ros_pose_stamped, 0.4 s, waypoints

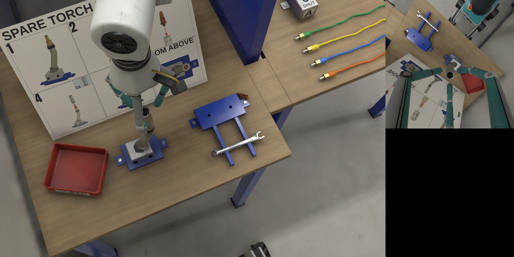R 527 90 228, 0 0 -100, -21 98 0, 43, tips 0 -28 200, 24 14 200, -24 14 200. Camera 183 125 980, 34 -14 -93, -35 -94 1
pose: {position: {x: 0.5265, y: 0.0897, z: 0.2283}, orientation: {x: -0.104, y: 0.995, z: 0.001, w: 0.001}}
gripper: {position: 0.0432}
thumb: {thumb_x: 0.0000, thumb_y: -0.0281, thumb_z: 0.1998}
index: {index_x: 0.0242, index_y: 0.0141, index_z: 0.1998}
middle: {middle_x: -0.0242, middle_y: 0.0141, middle_z: 0.1998}

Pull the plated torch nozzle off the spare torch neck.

pose: {position: {x: 0.5262, y: 0.0888, z: 0.1690}, orientation: {x: -0.105, y: 0.995, z: 0.001, w: 0.002}}
gripper: {position: 0.0435}
thumb: {thumb_x: 0.0000, thumb_y: -0.0283, thumb_z: 0.1998}
index: {index_x: 0.0244, index_y: 0.0143, index_z: 0.1998}
middle: {middle_x: -0.0245, middle_y: 0.0143, middle_z: 0.1999}
